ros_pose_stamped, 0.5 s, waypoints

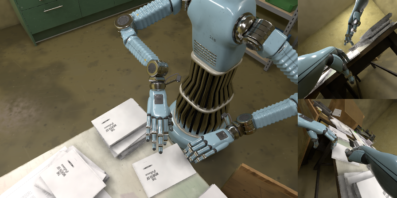R 502 164 59, 0 0 -100, 57 82 0, 50, tips 51 125 83, 25 165 123, 4 218 91, -19 206 88, -43 176 76. L 440 317 -6, 47 -8 -88, -87 14 -47, 70, tips 16 -46 128, 25 -132 127, 7 -132 127, -11 -133 122, -27 -135 106. Camera 845 543 863, -37 -51 -77, -81 59 0
right_pose: {position: {x: 0.5018, y: 0.1642, z: 0.0586}, orientation: {x: -0.299, y: -0.954, z: 0.000, w: 0.002}}
right_gripper: {position: 0.0500}
right_thumb: {thumb_x: 0.0507, thumb_y: 0.1247, thumb_z: 0.0830}
right_index: {index_x: 0.0252, index_y: 0.1646, index_z: 0.1232}
right_middle: {middle_x: 0.0044, middle_y: 0.2178, middle_z: 0.0915}
right_ring: {ring_x: -0.0193, ring_y: 0.2062, ring_z: 0.0879}
right_little: {little_x: -0.0426, little_y: 0.1760, little_z: 0.0760}
left_pose: {position: {x: 0.4397, y: 0.3173, z: -0.0058}, orientation: {x: -0.630, y: 0.737, z: -0.186, w: 0.157}}
left_gripper: {position: 0.0695}
left_thumb: {thumb_x: 0.0158, thumb_y: -0.0460, thumb_z: 0.1278}
left_index: {index_x: 0.0248, index_y: -0.1322, index_z: 0.1274}
left_middle: {middle_x: 0.0068, middle_y: -0.1318, middle_z: 0.1273}
left_ring: {ring_x: -0.0114, ring_y: -0.1329, ring_z: 0.1223}
left_little: {little_x: -0.0272, little_y: -0.1353, little_z: 0.1062}

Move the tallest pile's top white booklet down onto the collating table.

right_pose: {position: {x: 0.5019, y: 0.1650, z: 0.0420}, orientation: {x: -0.299, y: -0.954, z: 0.000, w: 0.002}}
right_gripper: {position: 0.0498}
right_thumb: {thumb_x: 0.0506, thumb_y: 0.1248, thumb_z: 0.0830}
right_index: {index_x: 0.0250, index_y: 0.1655, index_z: 0.1240}
right_middle: {middle_x: 0.0044, middle_y: 0.2171, middle_z: 0.0921}
right_ring: {ring_x: -0.0192, ring_y: 0.2063, ring_z: 0.0877}
right_little: {little_x: -0.0427, little_y: 0.1760, little_z: 0.0761}
left_pose: {position: {x: 0.4819, y: 0.3109, z: -0.0039}, orientation: {x: -0.630, y: 0.737, z: -0.185, w: 0.158}}
left_gripper: {position: 0.0697}
left_thumb: {thumb_x: 0.0157, thumb_y: -0.0461, thumb_z: 0.1278}
left_index: {index_x: 0.0248, index_y: -0.1327, index_z: 0.1276}
left_middle: {middle_x: 0.0068, middle_y: -0.1319, middle_z: 0.1274}
left_ring: {ring_x: -0.0114, ring_y: -0.1325, ring_z: 0.1223}
left_little: {little_x: -0.0272, little_y: -0.1354, little_z: 0.1061}
